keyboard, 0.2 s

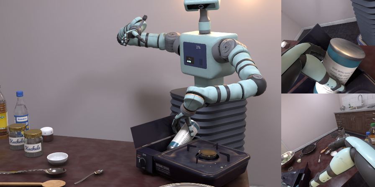R -27 148 1799, 39 47 -79, -90 3 -43, 81, tips 13 -10 103, 18 89 104, 3 90 105. L 188 507 1483, 15 99 3, 66 -8 -74, 65, tips 12 6 104, 17 -73 106, 3 -72 106. Camera 615, 0 22 98, 100 -1 0

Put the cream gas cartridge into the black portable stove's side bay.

R> d1 L> d12 r14 w12 i6 q2 l3 z3 index 0 -1 0 middle 0 -1 0
